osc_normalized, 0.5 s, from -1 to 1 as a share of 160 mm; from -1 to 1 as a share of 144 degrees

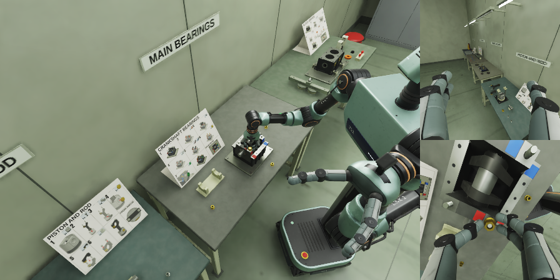R 458 -343 173, 0 0 -100, -94 34 -1, 21, tips 0 -19 145, 12 18 146, -12 19 147. L 556 350 878, 95 25 -17, 25 -97 -6, 126, tips 0 75 145, 12 -74 147, -12 -74 147. Base. Camera 756 507 1315, -5 -64 -77, -99 16 -7

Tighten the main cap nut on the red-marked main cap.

[0.020, 0.023, 0.003, 0.000, 0.001, -0.251, 1.00, 0.000, 0.044, -0.011, 0.000, -0.027, -0.006, 0.000, -0.025, -0.005, 0.000, 0.000, 0.000, 0.000, 0.000, 0.000, -1.00, 0.000, 0.000, 0.000, 0.000, 0.000, 0.000, 0.000, 0.000, 0.000, 0.000, 0.000, 0.000]
